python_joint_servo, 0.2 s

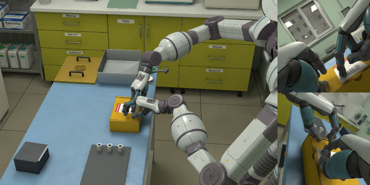R joints 72 58 -73 101 -87 38 149, 683 -183 65, 11 17 -98, 48 85 20, 0, tips 44 96 117, 41 131 151, 7 50 80. L joints 54 29 -68 113 -18 -67 71, 694 -56 86, 57 -10 -82, -81 13 -58, 19, tips 22 -54 151, 30 -93 155, 6 -93 154. Torso joints 534. Base. Camera 511 1496 1247, 8 -83 -55, -100 -10 0
right.servo_j([1.252, 1.004, -1.275, 1.761, -1.510, 0.655, 2.600])
right.gripper.move(0.000)
right.move_thumb(0.044, 0.096, 0.117)
right.move_index(0.041, 0.131, 0.151)
right.move_middle(0.007, 0.050, 0.080)
left.servo_j([0.936, 0.501, -1.180, 1.980, -0.319, -1.173, 1.239])
left.gripper.move(0.019)
left.move_thumb(0.022, -0.054, 0.151)
left.move_index(0.030, -0.093, 0.155)
left.move_middle(0.006, -0.093, 0.154)
torso.move(0.534)
base.move(0.000, 0.000, 0.000)

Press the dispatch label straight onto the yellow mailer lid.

right.servo_j([1.290, 0.941, -1.287, 1.659, -1.476, 0.695, 2.554])
right.move_thumb(0.044, 0.097, 0.117)
right.move_index(0.041, 0.130, 0.152)
left.servo_j([0.937, 0.499, -1.181, 1.974, -0.318, -1.172, 1.238])
left.gripper.move(0.024)
left.move_thumb(0.022, -0.049, 0.153)
left.move_index(0.030, -0.093, 0.154)
